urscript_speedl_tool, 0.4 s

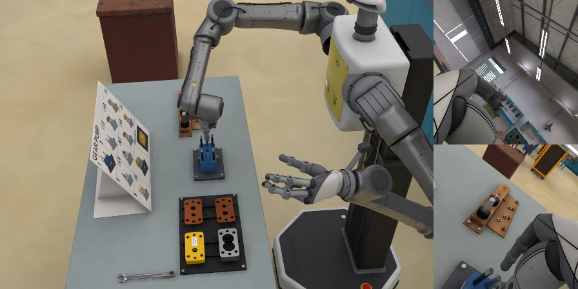R -75 1168 1374, 0 100 0, -7 0 100, 8, tips 16 34 135, 16 68 135, 7 47 80, -11 44 71. L 111 786 803, -91 -14 40, 36 23 90, 104, tips 9 10 133, 26 -112 135, 7 -113 135, -11 -43 71. Base. Camera 1279, -2 66 75, 100 3 0

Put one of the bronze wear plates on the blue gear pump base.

speedl(in_tool([0.018, 0.131, -0.052, 0.12, 0.35, -0.03]), a=5) # right
rq_move(236) # right
set_thumb([0.000, 0.000, 0.000]) # right
set_index([0.000, 0.000, 0.000]) # right
set_middle([0.000, 0.000, 0.000]) # right
set_ring([0.000, 0.000, 0.000]) # right
speedl(in_tool([-0.001, -0.001, 0.000, 0.00, 0.00, 0.00]), a=5) # left
rq_move(0) # left
set_thumb([0.000, 0.000, 0.000]) # left
set_index([0.000, 0.000, 0.000]) # left
set_middle([0.000, 0.000, 0.000]) # left
set_ring([0.000, 0.000, 0.000]) # left
set_base([0.000, 0.000, 0.000])
